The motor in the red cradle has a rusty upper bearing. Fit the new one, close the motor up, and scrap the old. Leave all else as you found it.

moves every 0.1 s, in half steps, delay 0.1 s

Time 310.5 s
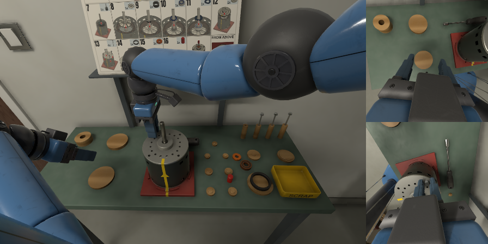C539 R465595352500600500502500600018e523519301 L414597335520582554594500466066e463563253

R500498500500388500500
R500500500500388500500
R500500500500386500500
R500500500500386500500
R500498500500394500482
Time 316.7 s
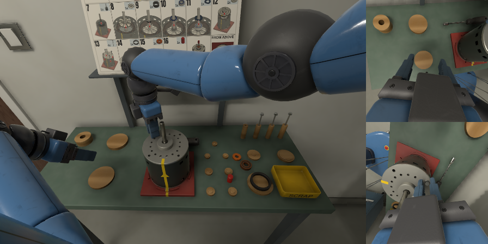C539 R465595352500600500441500580018e523519300 L414597335520582554594500466066e463563253

R500498500500388500500
R500500500500394500482
R502500500500436500500
R500498500500478500500
hold
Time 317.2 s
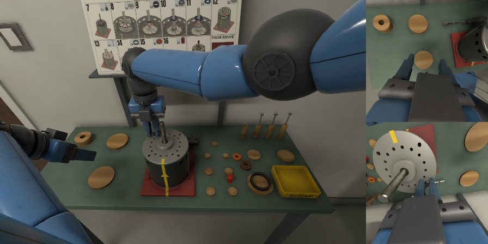C539 R465595352500600500400500501010e523519300 L414597335520582554594500466066e463563253

hold
hold
R500500500500550500500
R500500500500598500500
R500500500500612500500
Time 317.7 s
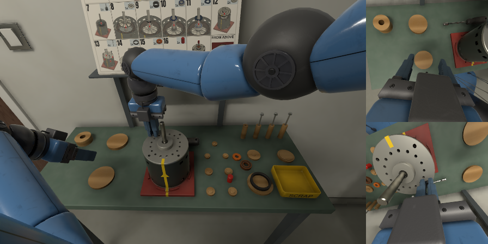C539 R465595352500600500403500525009e523518301 L414597335520582554594500466066e463563253

R500500500500612500500
R500500500500612500500
R500500500500612500500
R500500500500614500500
R500500500500614500500
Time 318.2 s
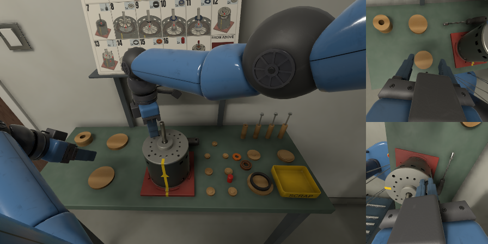C539 R465595352500600500477500597009e523518301 L414597335520582554594500466066e463563253

R500500500500614500500
R500500500500614500500
R500500498500612500500
R500500498500612500500
R500500498500614500500
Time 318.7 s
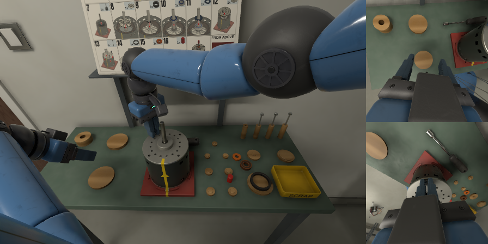C539 R465595352500600500568500573009e523518301 L414597335520582554594500466066e463563253

R500500498500614500500
R500500498500612500500
R500500498500612500500
R500500498500614500500
R500500498500614500500
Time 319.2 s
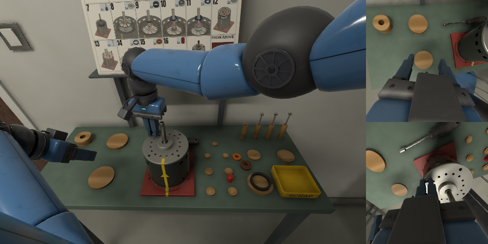C539 R465596352500600500593500463009e523518301 L414597335520582554594500466066e463563253

R500500498500614500500
R500500498500614500500
R500500498500612500500
R500500498500612500500
R500500500500614500500
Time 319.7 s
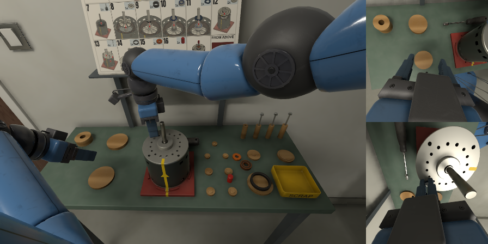C539 R465596352500600500510500401009e523518301 L414597335520582554594500466066e463563253

R500500500500606500514
R500500500500566500509
hold
hold
R500498500500492500500
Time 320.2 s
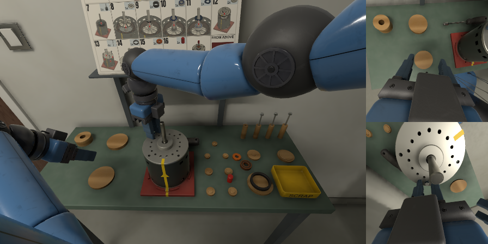C539 R465596352500600500451500413019e523518301 L414597335520582554594500466066e463563253

R500498500500452500500
R500498500500408500500
R500498500500390500500
R500500498500388500500
R502500498500386500500
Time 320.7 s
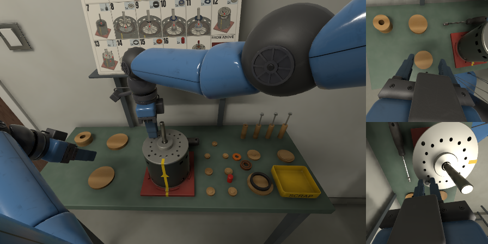C539 R465595352500600500517500402018e523517301 L414597335520582554594500466066e463563253

R502500500500386500500
R500500500500386500500
R500498500500388500500
R500498500500388500500
R500500500500386500500
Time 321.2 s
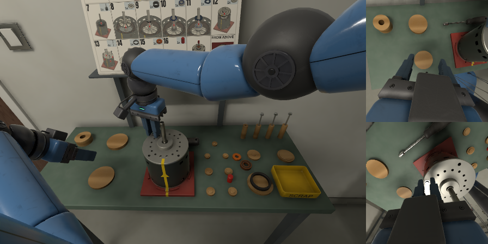C539 R465596352500600500592500460018e523518301 L414597335520582554594500466066e463563253

R500500500500386500500
R502500500500386500500
R502500500500386500500
R500498500500388500500
R500498500500388498500
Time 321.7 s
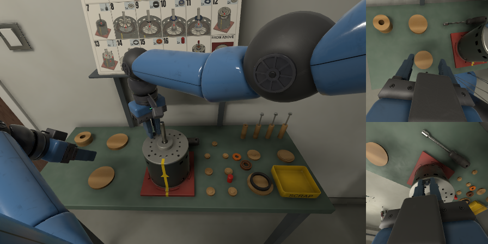C539 R465596352500600500578500563018e524519300 L414597335520582554594500466066e463563253

R500500498500388498500
R500500498500386500500
R500500500500386500500
R500498500500386500500
R500498500500386500500
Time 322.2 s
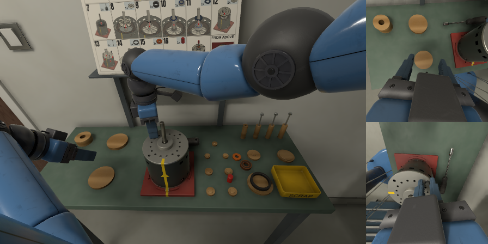C539 R465596352500600500480500598018e523518301 L414597335520582554594500466066e463563253

R502500500500388500500
R500500500500388500500
R500500500500386500500
R500498500500394500482
R500500500500436500500
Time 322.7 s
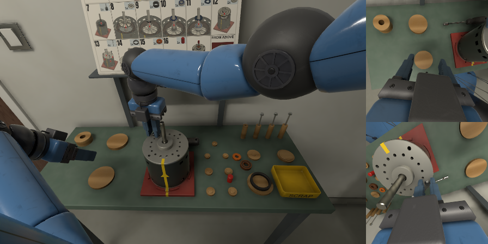C539 R465596352500600500402500518018e523518301 L414597335520582554594500466066e463563253

R500500500500478500500
hold
hold
hold
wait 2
R500500500500550500500
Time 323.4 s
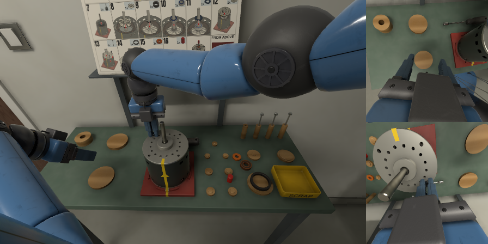C539 R465596352500600500400500499009e523518301 L414597335520582554594500466066e463563253

R500500500500598500500
R500500500500612500500
R500500500500612500500
R500500500500612500500
R500500500500614500500
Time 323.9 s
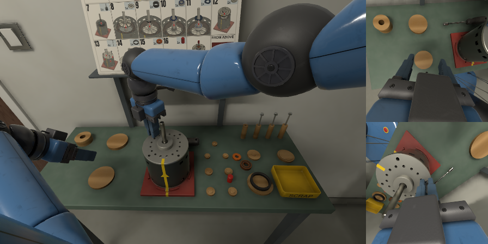C539 R465596352500600500422500563009e523518301 L414597335520582554594500466066e463563253

R500500500500614500500
R500500500500612500500
R500500500500612500500
R500498500500614500500
R500498500500614500500
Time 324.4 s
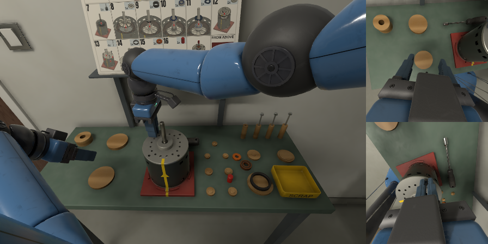C539 R465596352500600500530500595009e523518301 L414597335520582554594500466066e463563253

R500500498500612500500
R500500498500614500500
R500500498500614500500
R500500500500612500500
R500500500500612500500
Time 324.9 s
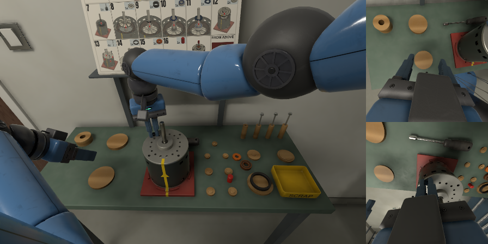C539 R465596352500600500599500516009e523518301 L414597335520582554594500466066e463563253

R500500500500614500500
R500500498500614500500
R500500498500614500500
R500500498500614500500
R500500498500614500500
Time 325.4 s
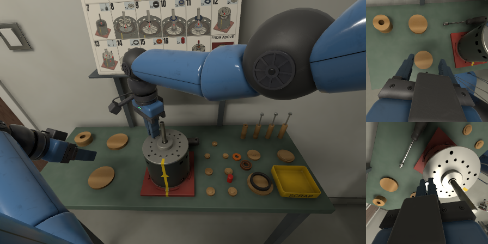C539 R465596352500600500561500420009e523518301 L414597335520582554594500466066e463563253

R500500500500614500500
R500500500500614500500
R500500500500606500514
R500500500500566500509
hold
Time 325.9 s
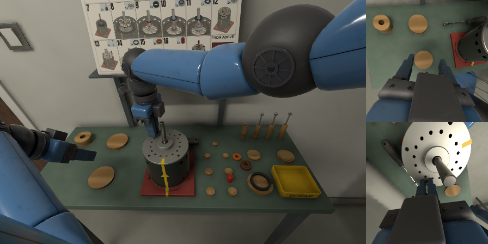C539 R465596352500600500460500408009e523518301 L414597335520582554594500466066e463563253

R500498500500504500500
hold
hold
R500500498500492500500
R500500498500450500500
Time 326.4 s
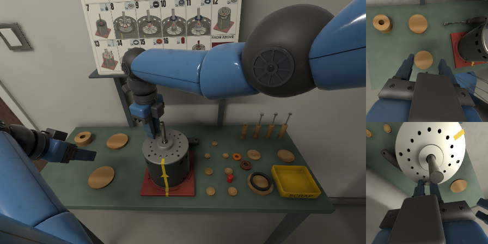C539 R465596352500600500451500413018e523518301 L414597335520582554594500466066e463563253

R502500500500408500500
R502500500500392500500
R500500500500388500500
R500498500500386500500
R500498500500386500500
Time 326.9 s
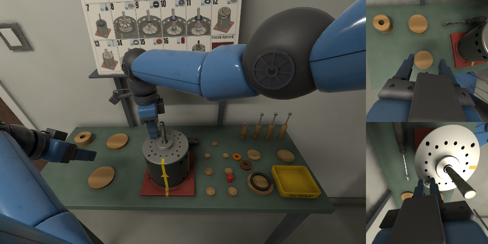C539 R465596352500600500528500404018e523518301 L414597335520582554594500466066e463563253

R500500500500386500500
R500500500500386500500
R500498500500386500500
R502498500500386500500
R502500500500388500500
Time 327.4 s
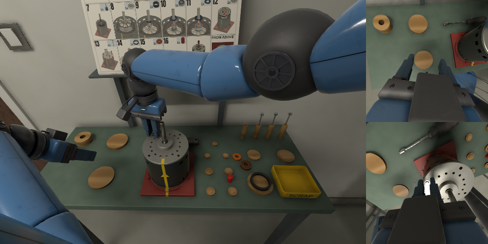C539 R465596352500600500595500470018e523519300 L414597335520582554594500466066e463563253

R500500500500388498500
R500500498500386498500
R500498498500386500500
R500500500500386500500
R500500500500386500500
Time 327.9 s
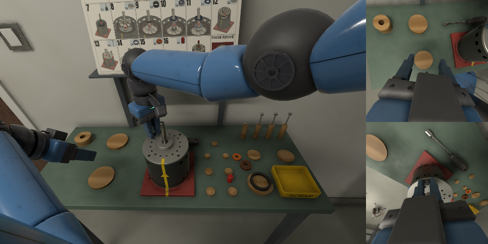C539 R465596352500600500571500571018e523519300 L414597335520582554594500466066e463563253

R500498500500388500500
R502500500500388500500
R500500500500386500500
R500500500500386500500
R500498500500388500500
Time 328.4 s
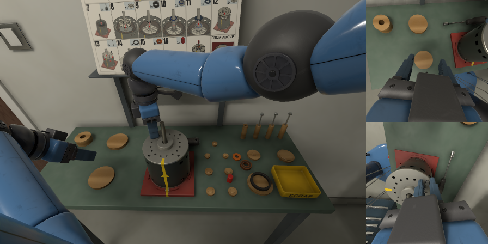C539 R465596352500600500459500591018e523519301 L414597335520582554594500466066e463563253

R500498500500386500500
R500498500500386500500
R500500500500394500482
R500500500500436500500
R500500500502478500500
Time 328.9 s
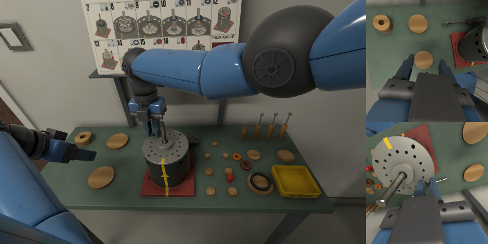C539 R465596352500600500402500518018e523518301 L414597335520582554594500466066e463563253

hold
hold
hold
hold
hold
R500498498500548500500
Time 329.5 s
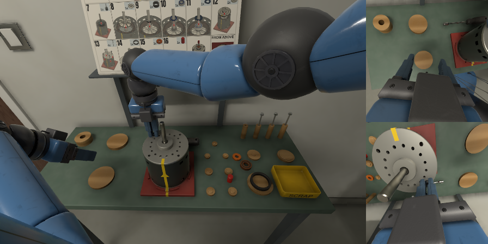C539 R465596352500600500400500499009e523518301 L414597335520582554594500466066e463563253

R500498498500598500500
R500498498500612500500
R500498498500612500500
R500498498500614500500
R500498498500614502500
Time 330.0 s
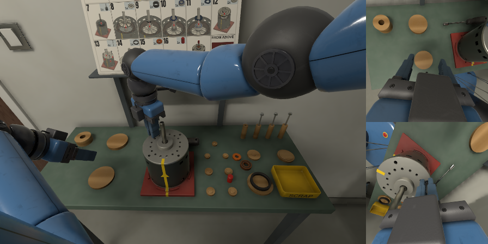C539 R465596352500600500429500571009e523518301 L414597335520582554594500466066e463563253

R500498500500614502500
R500498500500614500500
R500498500500612500500
R500498500500614500500
R500498500500614500500
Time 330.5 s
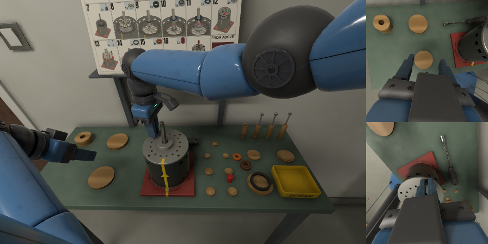C539 R465596352500600500541500591009e523518301 L414597335520582554594500466066e463563253

R500498500500612502500
R500498500500612502500
R500498500500614500500
R500498500500614500500
R500500500500614500500
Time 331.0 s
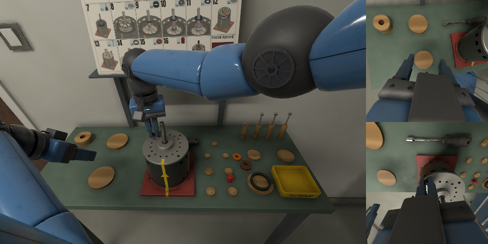C539 R465596352500600500600500506009e523518301 L414597335520582554594500466066e463563253

R500498500500614500500
R500498500500614500500
R500498500500614500500
R500498500500612500500
R500498500502614500500
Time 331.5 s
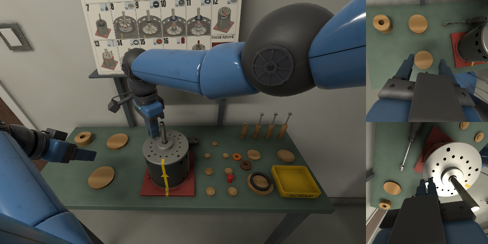C539 R465596352500600500551500414009e523517301 L414597335520582554594500466066e463563253

R500500500502614500500
R500498500500612500500
R500498500500604500514
R500498500500566500509
hold
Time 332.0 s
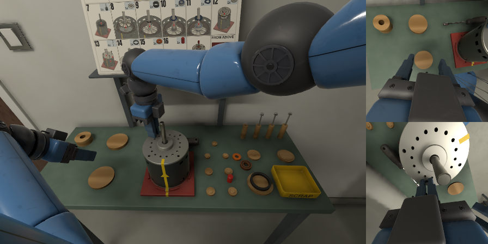C539 R465596352500600500454500411009e523517301 L414597335520582554594500466066e463563253

hold
R502500498500492500500
R502502498500452500500
R500502498500408500500
R500498500500390500500
